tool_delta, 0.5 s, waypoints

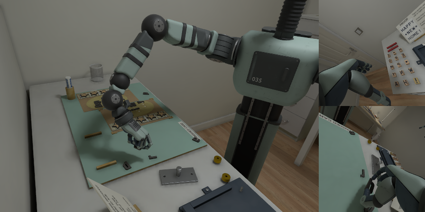R -48 526 595, 0 100 0, 91 1 -42, 19, tips 14 17 91, 14 60 92, 6 37 53, -8 35 47. L 469 237 245, 0 100 0, 52 0 85, 81, tips 13 10 103, 18 -89 104, 3 -89 105, -11 -90 102. Base. Camera 584, 2 50 86, 100 -5 0

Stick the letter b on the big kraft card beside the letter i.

R500500491500501500485t500506498i501492497m500500500r499501499 L500500500 B500500500
